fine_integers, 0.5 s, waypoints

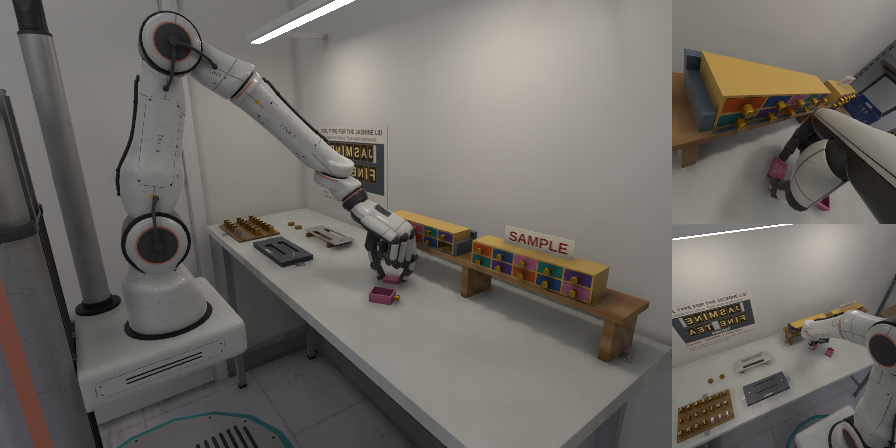R 550 -150 21, 2 -2 -100, 52 -85 2, 19, tips 21 38 176, 22 94 178, 9 62 93, -14 58 83, -30 58 75. Base. Camera -42 -792 405, 53 80 -28, 82 -57 -4
54960,-15017,2136,30069,8421,185,1870,2139,3764,17598,2210,9358,17785,944,6170,9320,-1403,5751,8314,-3044,5830,7519,0,0,0

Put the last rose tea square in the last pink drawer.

52014,-17006,4887,30042,8417,177,452,2226,4346,17497,2182,8938,17699,945,6393,9016,-1422,5969,8037,-3022,5888,7318,5,1,0
